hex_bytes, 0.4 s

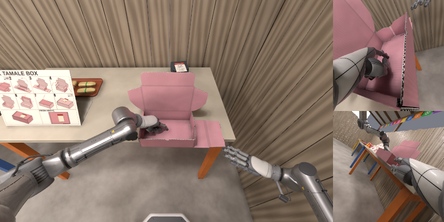R 330 718 265, -54 79 29, -69 -62 38, 39, tips 30 104 101, 29 155 105, 5 164 111, -19 155 107. L -64 674 431, 8 100 5, -87 9 -49, 0, tips 27 -85 102, 31 -119 131, 5 -44 71, -11 -41 63. Base. Head 0 49. Camera 1458, 0 75 66, 100 0 0

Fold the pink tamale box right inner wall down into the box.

82269CA6D7A47BC8599F1800800800800800800800800800800800800800800800800800800FFF800800800800800800800800800800800800800800800800800
